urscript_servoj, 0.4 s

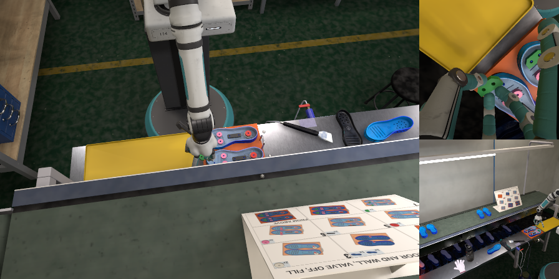R joints -4 45 107 -1 28 -75, 563 32 81, 0 -1 -100, 19 98 -1, 19, tips 0 -19 146, 98 -32 140, 10 14 147, -10 14 146, -97 -31 141. Torso joints 764. Base. Camera 962 6 1035, -43 6 -90, 14 99 0
servoj([-0.0653, 0.7895, 1.8626, -0.0116, 0.4884, -1.3045])
rq_move(224)
set_thumb([0.000, -0.019, 0.146])
set_index([0.098, -0.032, 0.140])
set_middle([0.010, 0.014, 0.147])
set_ring([-0.010, 0.014, 0.146])
set_little([-0.097, -0.031, 0.141])
set_torso([0.764])
set_base([0.000, 0.000, 0.0000])

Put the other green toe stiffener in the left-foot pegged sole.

servoj([-0.1577, 0.8757, 1.7644, 0.0009, 0.4950, -1.4251])
rq_move(249)
set_thumb([0.000, -0.015, 0.144])
set_index([0.098, -0.032, 0.141])
set_middle([0.009, 0.011, 0.146])
set_ring([-0.010, 0.010, 0.144])
